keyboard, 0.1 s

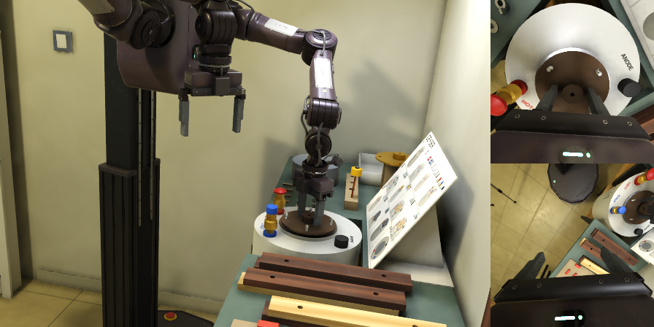R -54 272 1044, 0 100 -1, 88 1 48, 110. L 209 556 1258, 0 100 0, 54 0 -84, 57. Base. Camera 1430, 2 31 95, 100 -6 0

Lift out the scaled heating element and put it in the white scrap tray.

L> x40
